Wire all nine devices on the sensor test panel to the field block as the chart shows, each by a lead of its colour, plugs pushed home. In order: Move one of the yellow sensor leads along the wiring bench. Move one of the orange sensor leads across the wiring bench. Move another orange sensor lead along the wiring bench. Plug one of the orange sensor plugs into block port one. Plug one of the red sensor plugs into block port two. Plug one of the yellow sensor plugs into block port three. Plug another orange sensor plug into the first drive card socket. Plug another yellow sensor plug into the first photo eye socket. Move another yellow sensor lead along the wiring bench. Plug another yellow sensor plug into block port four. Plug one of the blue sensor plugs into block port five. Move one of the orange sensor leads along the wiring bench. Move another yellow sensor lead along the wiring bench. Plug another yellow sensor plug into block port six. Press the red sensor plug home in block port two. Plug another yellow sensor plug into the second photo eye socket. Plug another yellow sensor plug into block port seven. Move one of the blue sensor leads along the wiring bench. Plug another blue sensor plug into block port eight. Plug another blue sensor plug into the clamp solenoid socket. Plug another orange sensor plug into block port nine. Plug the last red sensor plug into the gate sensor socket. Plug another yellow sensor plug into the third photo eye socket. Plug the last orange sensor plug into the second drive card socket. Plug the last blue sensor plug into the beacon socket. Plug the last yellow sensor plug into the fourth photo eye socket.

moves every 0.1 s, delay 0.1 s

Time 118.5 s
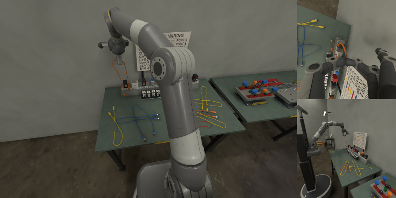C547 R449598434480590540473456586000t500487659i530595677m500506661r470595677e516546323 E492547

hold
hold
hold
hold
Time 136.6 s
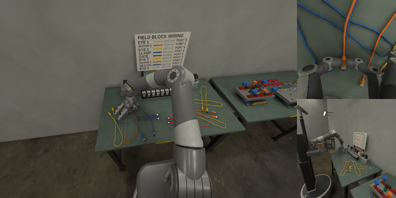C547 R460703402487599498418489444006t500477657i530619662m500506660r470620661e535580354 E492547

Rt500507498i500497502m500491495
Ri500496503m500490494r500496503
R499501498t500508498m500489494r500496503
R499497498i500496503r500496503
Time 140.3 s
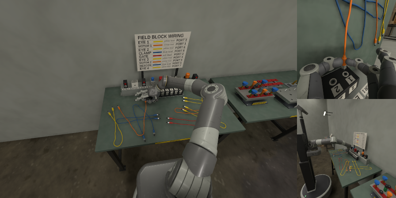C547 R493696426438579497422439490005t500478658i530596676m500507662r470595676e580602349 E492547

hold
hold
hold
hold
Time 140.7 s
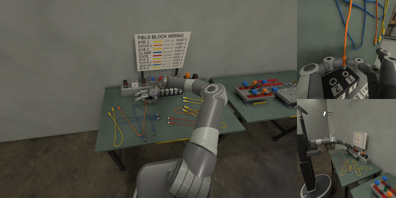C547 R493696426438579498422439490005t500478658i530596676m500507662r470595676e580602349 E492547

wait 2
R500499500
R499498502
R498498504
R497497506499499500500
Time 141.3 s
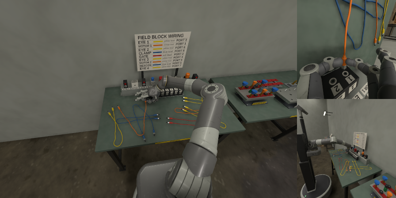C547 R492695426438579498422439490005t500478658i530596676m500507662r470595676e580602349 E492547

R497497507498498500500
R497499507
R497500507
R497501506
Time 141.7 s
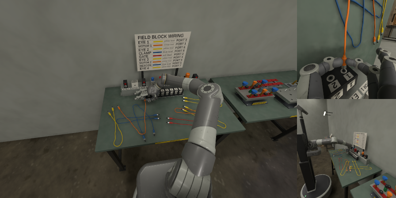C547 R491695430438579495422438489005t500478658i530596676m500507662r470595676e576604352 E492547

R497501507
R498500509
R498500510
R498499511
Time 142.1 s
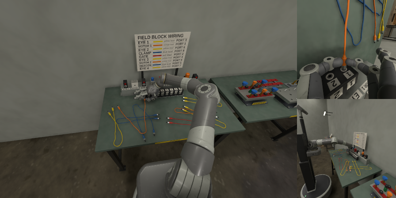C547 R490695432439579495422438490005t500478658i530596676m500507662r470595676e573606354 E492547

R498499510
hold
R498500507
hold
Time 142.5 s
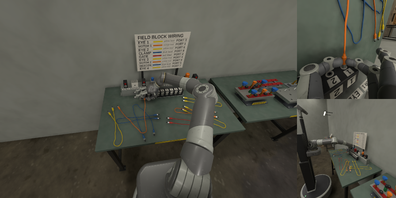C547 R490695434439579495422438490005t500478658i530596676m500507662r470595676e572606354 E492547

hold
hold
R499500503
R499500500t500512494i500499500m500480487r500499500
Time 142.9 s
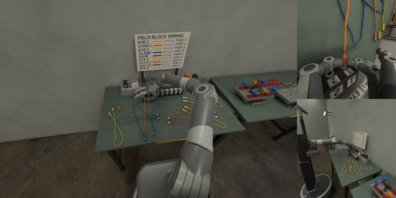C547 R490695434439579495422438490005t500478658i530596676m500507662r470595676e572606354 E492547

Rt500504498m500493496r500499500
R499500500t500499500i500501500m500501500r500501500
Rt500498500i500501500m500502500r500501500
Rt500496500m500504500
Rt500495500m500505500
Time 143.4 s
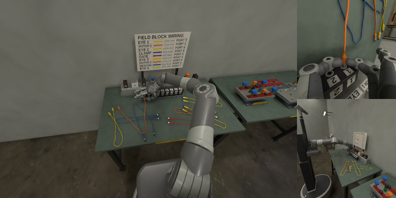C547 R490694433439579495422438490009t500476658i530596676m500508662r470596676e573606353 E492547

Rt500490499i500514492m500516499r500514492
Rt500493500i500520488m500513499r500519489
Rt500499500i500522486r500522486
Rt500504500i500515489r500515489
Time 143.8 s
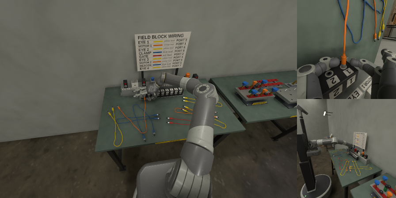C547 R490695433438579495422438489030t500469658i530614665m500522661r470613666e573606353 E492547

Rt500506500i500509492r500510492
Rt500505500i500504496r500506495
Ri500505496r500504497
hold
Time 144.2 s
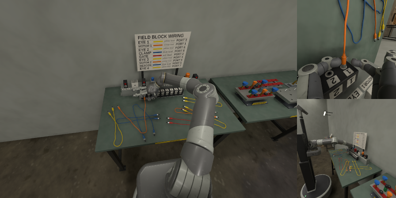C547 R490695433438579495422438489025t500474658i530619662m500523661r470624658e573606353 E492547

R500500499
R502498497i500504496
R504495495
R507489490500500498500i500503497
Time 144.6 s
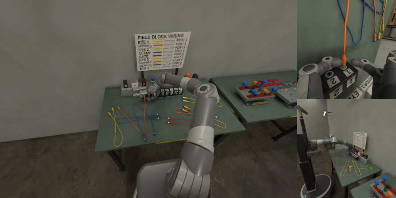C547 R491694432439579495422438489024t500475658i530622660m500523661r470625657e574604352 E492547

R509484484500500496500i500504496
R509478478501498494500
R511476473502496491500
R517481470502489489500i500503497
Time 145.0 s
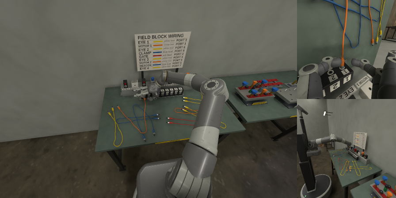C547 R495685423446584496417446486024t500475658i530622660m500523661r470625657e578590346 E492547

R527488469502481489500
R536496469503473490500
R543502469504468490500e508488489
R545504468505466491500i500503497
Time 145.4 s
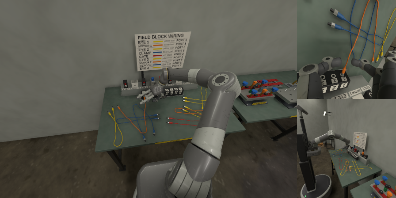C547 R511683409464592485421462452024t500475658i530621660m500523661r470625657e580580340 E492547

R546504468506465492500
R546505468507465492500
R545505469508465493500i500503497
R544504470508467495500
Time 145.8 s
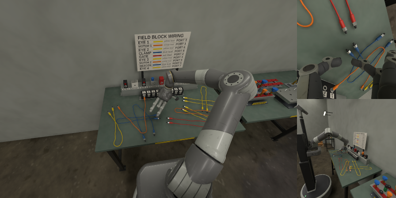C547 R531685394484597483455477414024t500475658i530619662m500523661r470625657e586572330 E492547

R541504472507470496500i500503497
R531503479506477498500i500503497
R519502487504485499500i500503497e511495483
R509501494502492499500i500503497
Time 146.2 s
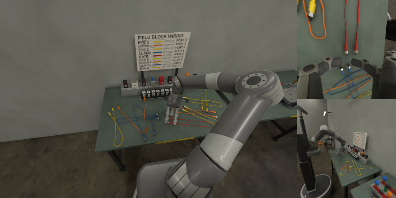C547 R545686385492599489488488401024t500475658i530617664m500523661r470625657e592566319 E492547

hold
R500500500
R500500500i500506495
R500501500i500506495
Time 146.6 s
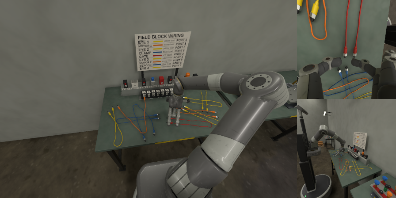C547 R546686384493599489490488401024t500475658i530616664m500523661r470625657e592566319 E492547

R500506500499501500500
R501513500i500505496
R501522500498500500500i500505496
R501528500498500500500i500505496
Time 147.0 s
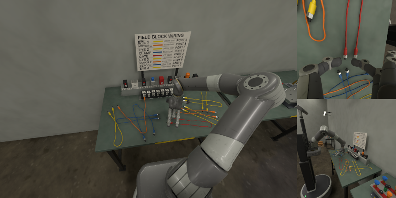C547 R546692384493599487489486402024t500475658i530621661m500523661r470625657e593569322 E492547

R501528501499501500500i500504496
R501522501
R501515502i500503497
R501511503500500500500i500505496
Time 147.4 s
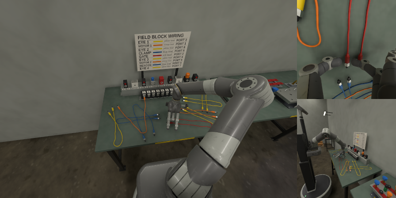C547 R547702385493599486488485402024t500475658i530621660m500523661r470625657e593575327 E492547

R500506503
R500503502i500503497
hold
R500502501
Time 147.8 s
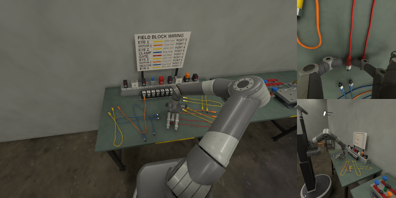C547 R547704386493599486488485402023t500477657i530625656m500523661r470625657e593577328 E492547

Rt500502501m500495499
Rt500503501m500499499
hold
Rt500503501
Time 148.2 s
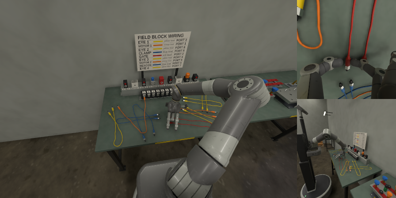C547 R547704386493599486488485402018t500480657i530625656m500521660r470625657e593577328 E492547

hold
Rt500502501
Rt500502501
Rt500502501
Rt500502501
Rt500502501
Rt500502501
Rt500502501
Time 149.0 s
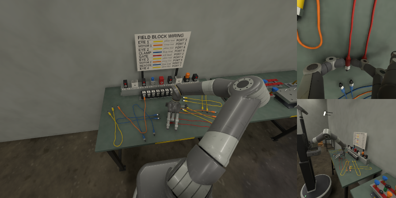C547 R547704386493599486488485402013t500485657i530625656m500522660r470625657e593577328 E492547

Rt500502501
Rt500502501
Rt500502501
Rt500502500
Rt500502500
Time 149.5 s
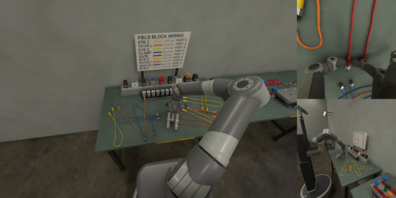C547 R547704386493599486488485402011t500488657i530625656m500522660r470625657e593577328 E492547

Rt500499500
Rt500500499i500497503m500495498r500499501
Ri500494505r500497502
Rr500497503
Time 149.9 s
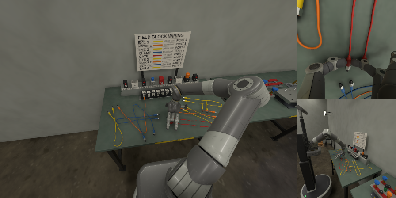C547 R547704386493599486488485402009t500488657i530624657m500521659r470624658e593577328 E492547

R500499500r500497502
R500494500i500497502r500495504e502499498
R499488501499501500500m500498500r500496503e501496497
R494478505498506500500t500502499i500498502m500498499r500497502e496492498
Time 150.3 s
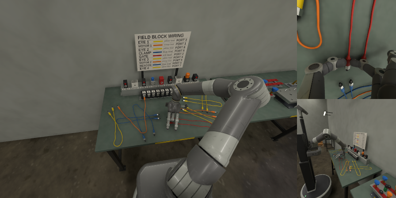C547 R547703386493599486488485402007t500488657i530618662m500519658r470619662e594576327 E492547

R487471510496512500500i500498502m500497499r500497502
R476470517493520502500t500503499i500497502m500496499r500497502
R468473525491528504500i500497502m500495498r500497502
R463482529490533505500t500504498i500497502m500494497r500497502
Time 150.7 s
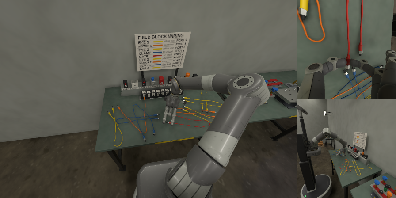C547 R539690392486597481465477409007t500488657i530615665m500519659r470615664e588575331 E492547

R461490529490535506500t500505498i500498502m500493497r500497502
R460496530491535508500t500505497i500497502m500492496r500497502
R460501531492535510500t500506497i500497502m500491496r500497502e501526514
R461504530494536511500r500497502
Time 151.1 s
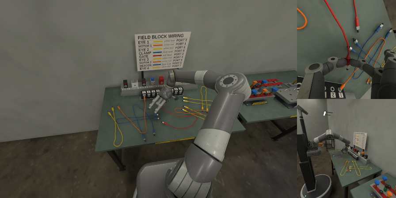C547 R521686405466591479428460444007t500488657i530612667m500519659r470612666e584584340 E492547

R463506530496534511500t500507496i500498501m500490495r500497502
R469509529498527511500i500497502m500489495r500497502
R477514528499520510500t500508495i500497502m500488494r500497502
R487518526500512508500
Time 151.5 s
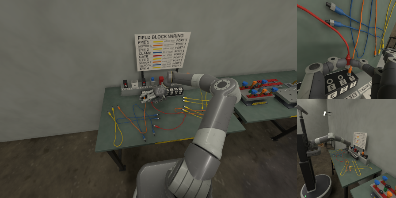C547 R506689419445583493418445484007t500488658i530609669m500519659r470609669e585593344 E492547

R494518522501505506500t500509494i500497502m500486493r500497502
R497515516501501504500
R498510511t500510494i500497502m500485492r500497502
R499505505501500501500
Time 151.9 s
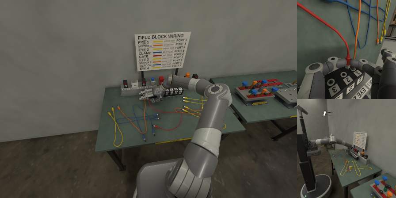C547 R502696427439579496422439490007t500488658i530606671m500519659r470606671e583603348 E492547

Rt500511493i500497501m500483491r500497502
hold
Rt500512492i500497501m500482490r500497502
Ri500497502m500481490r500497501
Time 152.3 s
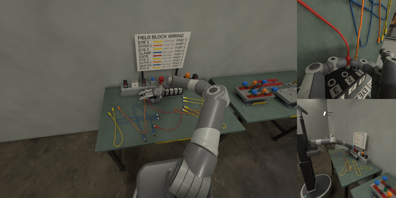C547 R502697428438579497422438490007t500489658i530603672m500519659r470603672e583604348 E492547

hold
R502499502t500513491i500497502m500480489r500497501
R503499504t500514491i500497501m500479488r500497501
R504499505i500497501m500478487r500497502
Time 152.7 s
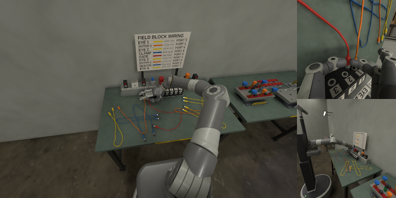C547 R503696429438579497422438490006t500489658i530599674m500518659r470599674e583604348 E492547

R504500507
R502500507t500515490i500498501r500497501
R500501507
R499502507
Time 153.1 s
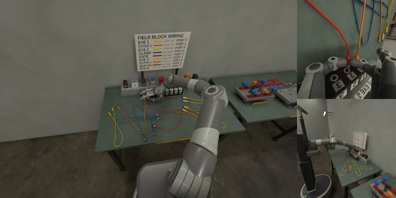C547 R504696432438579497422438490006t500489659i530596675m500518659r470595676e581605349 E492547

R498501507
R498501509
R498500511
R499499512
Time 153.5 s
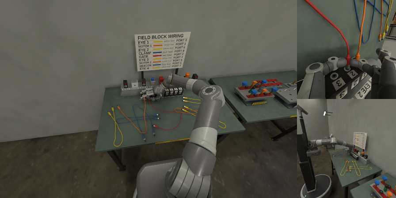C547 R503697435438578497422438490006t500489659i530596676m500518659r470595676e578607351 E492547

R499499510
R499499509
hold
hold
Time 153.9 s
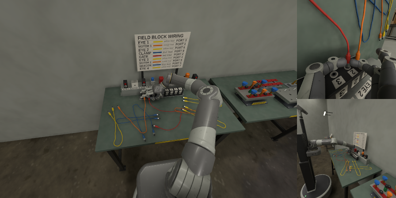C547 R503697436438579496422438490006t500489659i530596676m500518659r470595676e577608352 E492547

R500500506
R500500504
R500499499
R501499493
R502500488t500513490i500498501m500480489r500499501
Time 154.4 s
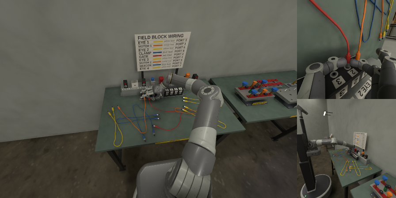C547 R503697435438579497422438490006t500489659i530596676m500518659r470595676e579607351 E492547

R502500485t500514490m500479488
R501499489t500515489i500499500m500478487r500500501
R500500494
R501500497
